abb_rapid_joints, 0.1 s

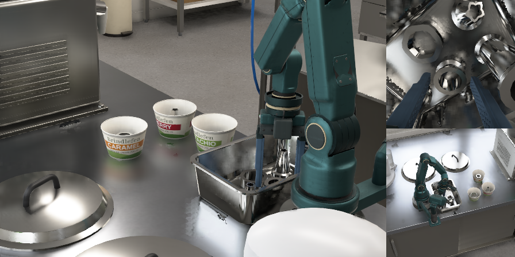R joints 3 7 143 7 35 -147, 140 -31 39, -9 8 -99, -67 -74 0, 61. Camera -610 762 640, 72 -56 -42, -61 -79 2
MoveAbsJ [3.3,6.8,143.2,7.2,35.4,-147.0], vmax, fine, tool0;
g_MoveTo 60.6;

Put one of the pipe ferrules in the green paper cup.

MoveAbsJ [3.3,8.9,144.1,7.7,32.3,-147.7], vmax, fine, tool0;
